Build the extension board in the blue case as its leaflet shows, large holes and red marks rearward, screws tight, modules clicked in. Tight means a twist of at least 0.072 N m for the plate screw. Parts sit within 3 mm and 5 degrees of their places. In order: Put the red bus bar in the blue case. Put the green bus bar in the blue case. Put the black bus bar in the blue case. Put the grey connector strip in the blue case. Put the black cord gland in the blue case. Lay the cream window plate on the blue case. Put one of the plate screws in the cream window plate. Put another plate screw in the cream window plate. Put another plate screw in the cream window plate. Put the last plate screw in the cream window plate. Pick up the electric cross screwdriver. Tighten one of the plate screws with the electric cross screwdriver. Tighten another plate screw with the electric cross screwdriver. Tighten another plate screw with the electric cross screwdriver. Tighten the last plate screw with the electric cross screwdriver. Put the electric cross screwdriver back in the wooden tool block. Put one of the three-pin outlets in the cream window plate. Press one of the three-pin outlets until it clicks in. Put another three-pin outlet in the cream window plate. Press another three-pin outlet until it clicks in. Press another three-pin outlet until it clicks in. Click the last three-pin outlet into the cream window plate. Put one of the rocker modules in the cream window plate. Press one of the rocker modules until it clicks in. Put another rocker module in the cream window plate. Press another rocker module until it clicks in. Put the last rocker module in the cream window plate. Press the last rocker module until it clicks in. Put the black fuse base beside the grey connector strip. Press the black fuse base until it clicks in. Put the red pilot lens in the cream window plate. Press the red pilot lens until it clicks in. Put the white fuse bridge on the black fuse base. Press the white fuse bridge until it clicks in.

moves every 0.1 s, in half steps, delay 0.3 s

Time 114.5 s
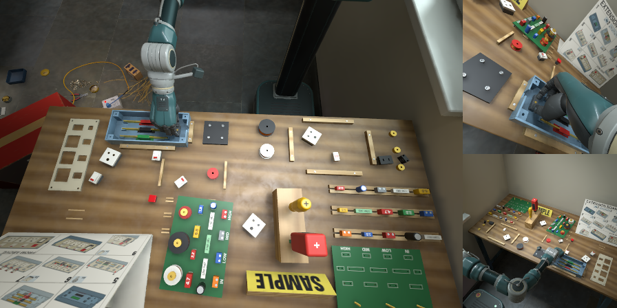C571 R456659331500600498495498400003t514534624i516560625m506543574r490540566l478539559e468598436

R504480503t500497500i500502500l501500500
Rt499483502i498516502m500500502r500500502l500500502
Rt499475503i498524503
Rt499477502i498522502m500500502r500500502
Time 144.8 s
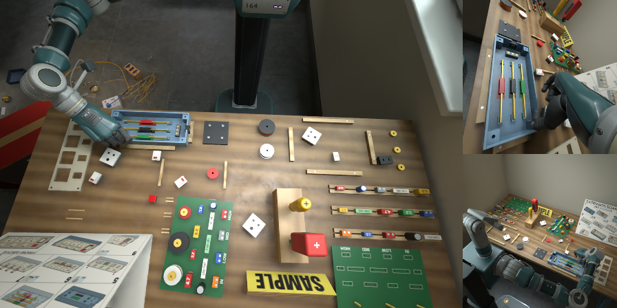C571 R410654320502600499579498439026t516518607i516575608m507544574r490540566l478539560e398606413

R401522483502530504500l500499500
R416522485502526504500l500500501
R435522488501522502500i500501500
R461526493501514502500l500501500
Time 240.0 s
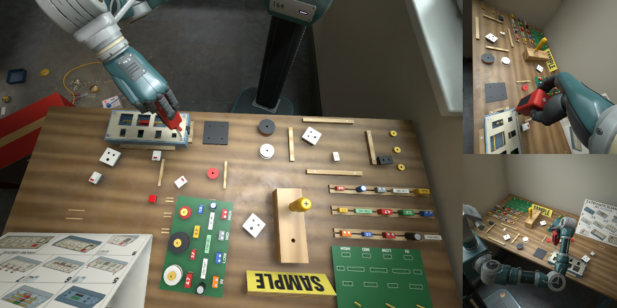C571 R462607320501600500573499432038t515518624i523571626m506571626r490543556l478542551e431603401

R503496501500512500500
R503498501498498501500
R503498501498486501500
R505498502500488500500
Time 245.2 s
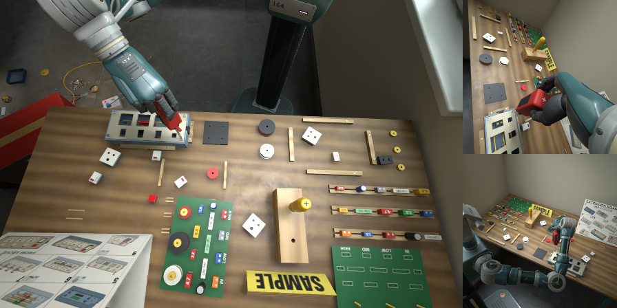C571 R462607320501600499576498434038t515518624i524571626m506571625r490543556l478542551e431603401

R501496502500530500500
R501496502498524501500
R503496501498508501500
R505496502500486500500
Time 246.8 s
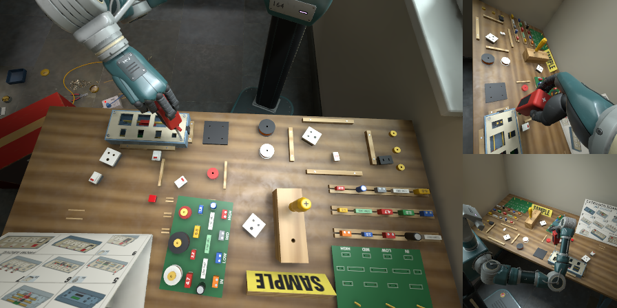C571 R462607320501600499577499436038t515518624i524571626m506571625r490543556l478542551e431603400

R501496502500530500500
R503496501500520500500
R504498500500496500500
R504498500500476500500
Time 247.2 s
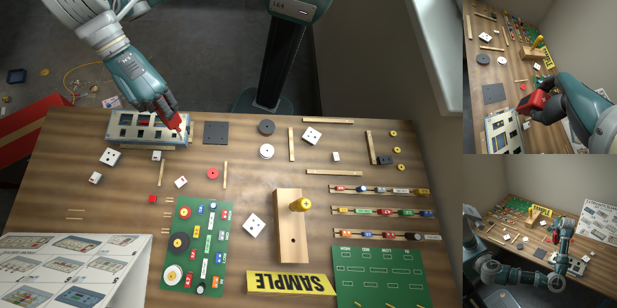C571 R462607320501600499564499423038t516518625i524571626m506571625r490543556l478542551e430603404

R504496500500478500500
hold
Rt500511498
hold
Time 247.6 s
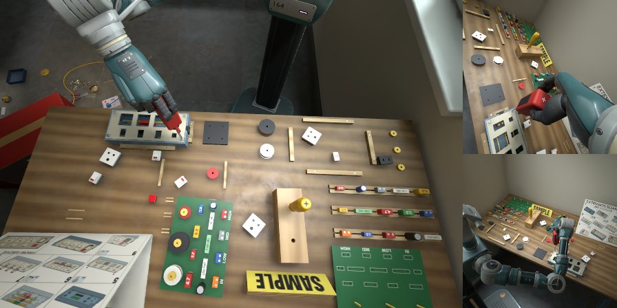C571 R462607320501600499567499426038t516518625i524571626m506571625r490543556l478542551e430603402

hold
hold
R505498502501484502500
R505498502499470503500
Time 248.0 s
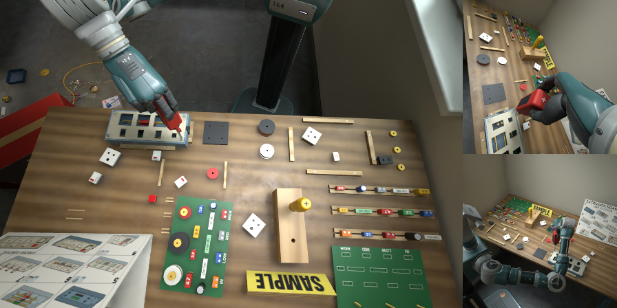C571 R462607320501600499569499427038t516518625i524571626m506571625r490543556l478542551e430603402

R504496500498482501500e502494495
R503496501500508500500
R502496504500528500500
R501498502500536500500
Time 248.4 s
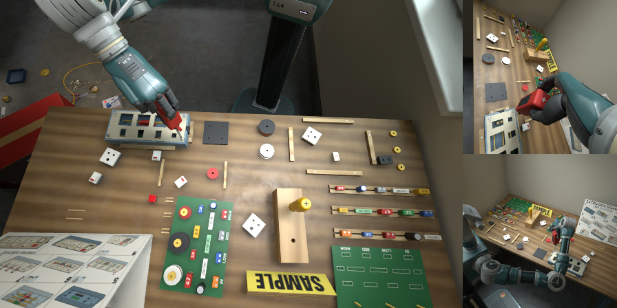C571 R462607320501600499577499436038t515518625i524571626m506571625r490543556l478542551e431603400

R501496502500534500500
R501496502500522500500
R503498501500496500500
R504498500500476500500
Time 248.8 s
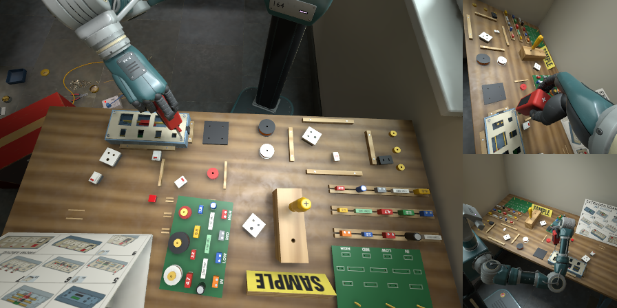C571 R462607320501600499563499423038t515518625i524571626m506571625r490543556l478542551e429602404

R504496500500478500500
R505496502500490500500t499510498m501495498
hold
hold
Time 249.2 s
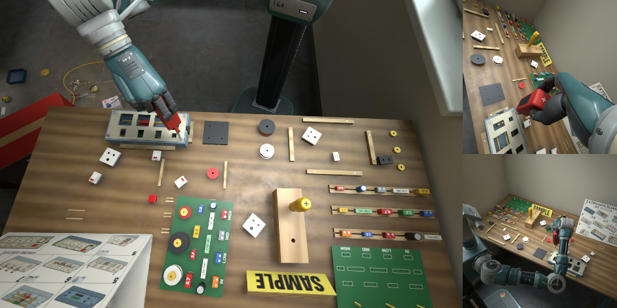C571 R462607320501600499568499426038t515518625i524571626m506571625r490543556l478542551e430603403

R503496501500480500500
R504496500500466500500
R504498500500482500500
R504498503500510500500t501511499i499495499
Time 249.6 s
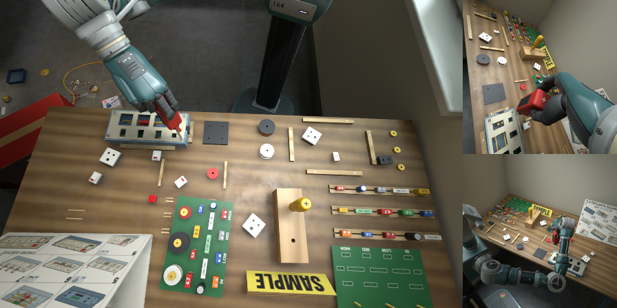C571 R462607320501600499569499428038t514518624i524571626m507571625r490543556l478542551e430603402

R500496504500530500500
R499494503498540501500
R500496500498536501500
R503496501500524500500
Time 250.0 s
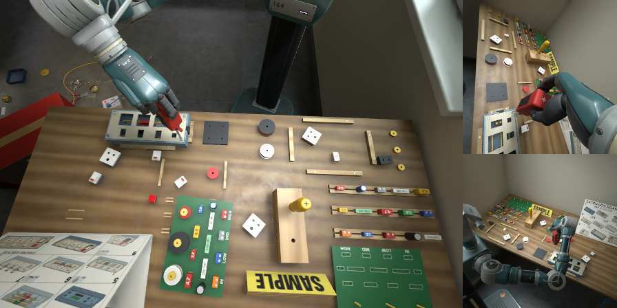C571 R462607320502600500571499430038t514518625i524571626m507571625r490543556l478542551e430603402

R504498500500496500500
R504498500500474500500t502511498
R504498500500474500500
hold
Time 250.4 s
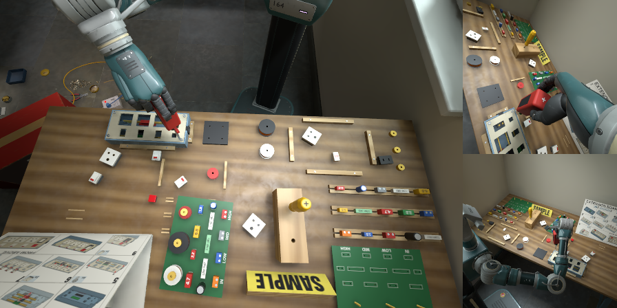C571 R462607320501600499558499418038t514518625i523571626m507571625r490543556l478542551e429603404

hold
hold
hold
R504496503501480502500
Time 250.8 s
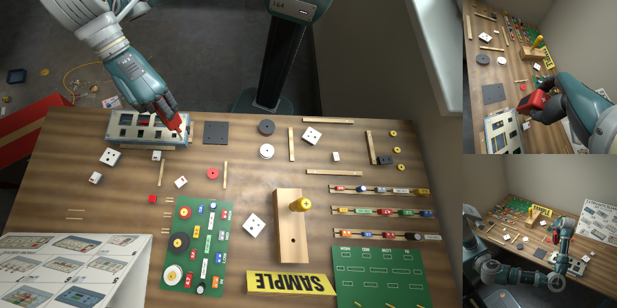C571 R462607320502600499569498427038t515518625i523571626m507571625r490543556l478542551e430603402

R505496502501464502500
R504496500500480500500
R503498501500510500500
R500496504500534500500
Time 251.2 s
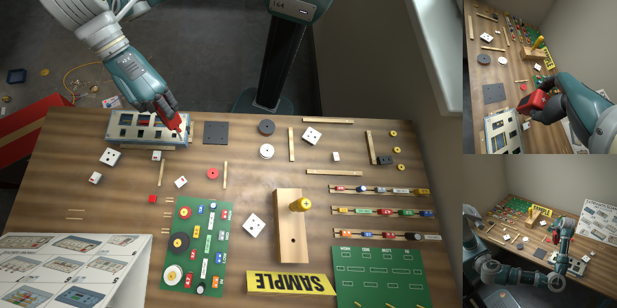C571 R462607320501600500577499437038t515518625i523571626m507571625r490543556l478542551e431603400

R500496504500544500500e488498529
R501496502498540501500
R502496499498526501500
R504498500500494500500
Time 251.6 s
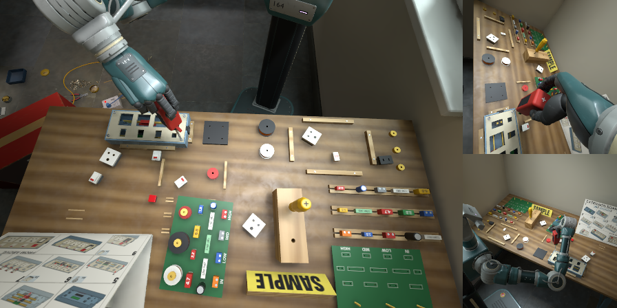C571 R462607320501600500568499427038t515518625i523571626m507571625r490543556l478542551e430603403

R504498500500470500500
R504496500500472500500
hold
hold
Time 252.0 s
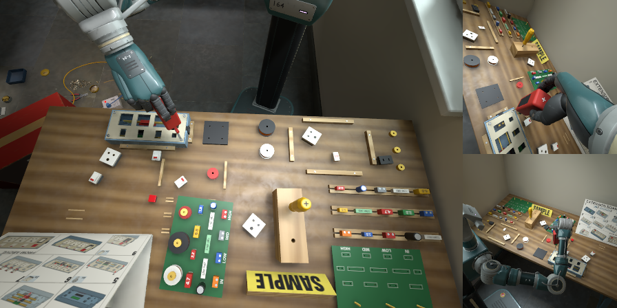C571 R462607320501600499564499424038t515518625i523571626m507571625r490543556l478542551e430603403

hold
R503486505500502500500t501515497i499493498m499493498r500500501
R503476510500506500500t502527493i499487497m499487496r500500502l501499501
R505474527500518500500t503540485i498480493m499481492
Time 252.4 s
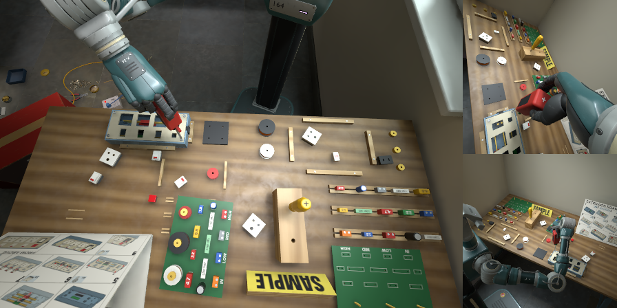C571 R462606320501600499569499427038t515518625i523571626m507571625r490543556l478542551e430603402

R505480545500530500500t504541485i498479494m499480492r499500500
R503484566498544501500t504542484i497478493m499479491r500500499
R504488577498552501500l500501499e474486590
R503492572500550500500i498478493e480482584
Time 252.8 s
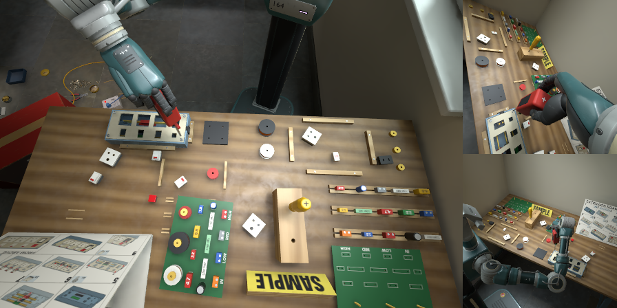C571 R462603325501600499559499419036t515520624i524571625m507571625r490543557l479541552e428601407

R505496558502542499500
R505506536502526499500
R503514519500514500500
R502510508
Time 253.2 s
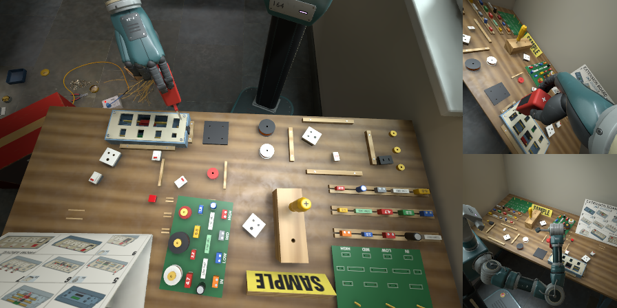C571 R462601338500600498531498405036t515520625i523571625m506571625r490543556l478542551e424598424

hold
hold
hold
R503498501
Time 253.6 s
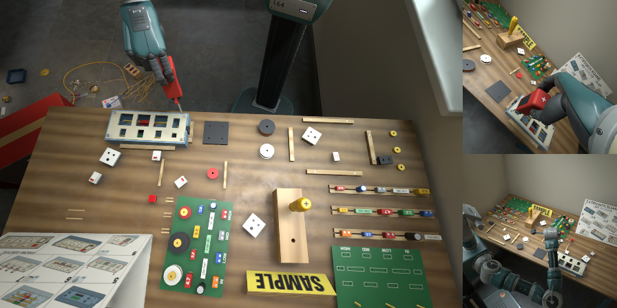C571 R462604342500600498522498402036t515520625i524570625m507571625r490543556l478542551e424598428

hold
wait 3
R504508500
R504518500
R503524501
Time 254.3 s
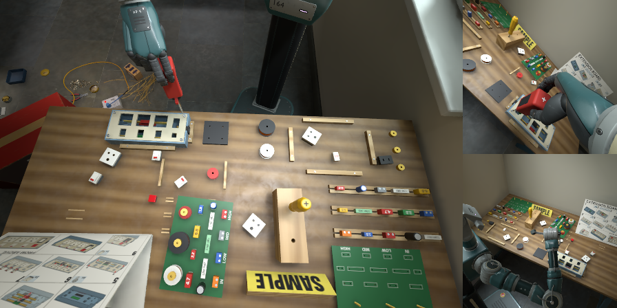C571 R462604342500600498522498402036t515520625i524570625m507571625r490543556l478542551e424598428

R504520503
R504512503
hold
hold
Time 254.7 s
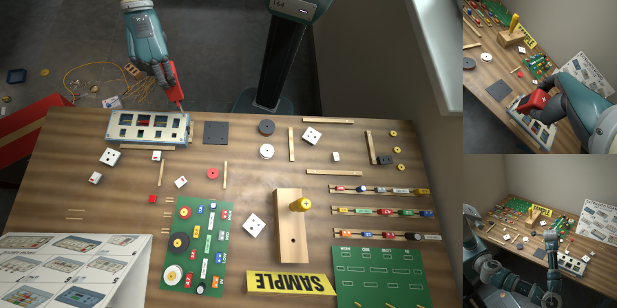C571 R463608342500600498522498402036t515520624i524570625m507571625r490543556l478542551e424599430

hold
hold
hold
hold
